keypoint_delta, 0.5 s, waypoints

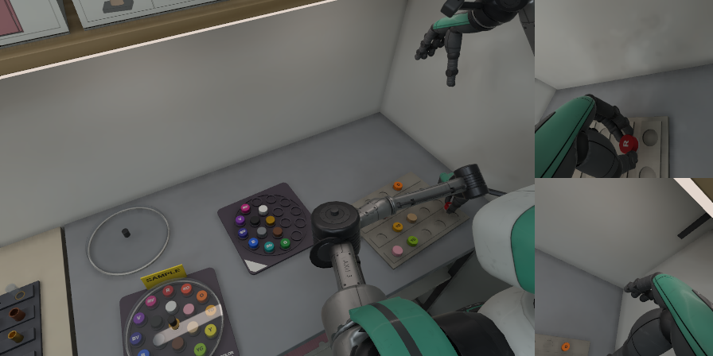R 356 397 689, 0 100 0, -24 0 97, 96, tips 15 -12 123, 21 106 124, 4 106 125, -13 107 122, -28 104 102. L 485 762 589, 0 100 0, -44 0 -90, 19, tips 15 -29 124, 24 -63 125, 6 -63 125, -10 -40 60, -21 -40 55. Base. Camera 821, -2 73 68, 100 3 0

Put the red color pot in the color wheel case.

R499500500500500500500500500 L377481514506500514493500487t501483495i499508497m500507497r500498496l500499497
